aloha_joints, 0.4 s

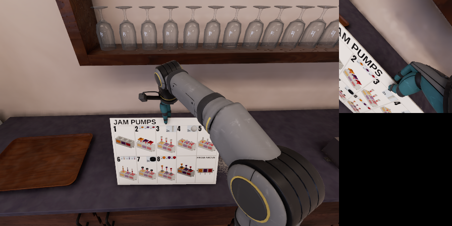R joints 0 7 24 84 -13 69 27, 465 153 272, -25 0 -97, 97 -2 -25, 0, tips 12 33 104, 17 42 105, 1 43 105. Torso joints 578. Base. Camera 25 156 661, 78 -3 -63, -4 -100 0
[-0.002, 0.131, 0.424, 1.474, -0.232, 1.197, 0.477, 0.00, 0.012, 0.033, 0.104, 0.017, 0.042, 0.105, 0.001, 0.043, 0.105, 0.578, 0.000, 0.000, 0.000]

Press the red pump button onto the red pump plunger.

[-0.003, -0.204, 0.420, 1.778, -0.188, 1.035, 0.518, 0.00, 0.017, 0.061, 0.088, 0.016, 0.021, 0.093, 0.005, 0.033, 0.099, 0.578, 0.000, 0.000, 0.000]
